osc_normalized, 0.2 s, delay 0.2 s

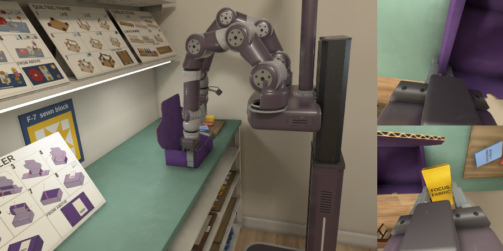R 415 -152 146, 2 -4 -100, 19 -98 4, 55. L 385 127 23, 7 0 -100, 0 -100 0, 13. Base. Camera -45 1172 561, 36 -88 -31, -93 -36 -8

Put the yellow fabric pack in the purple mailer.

[0.056, 0.289, -0.046, 0.012, 0.013, -0.098, 0.05, -0.001, 0.002, -0.001, 0.000, 0.000, 0.000, 0.99, 0.000, 0.000, 0.000]
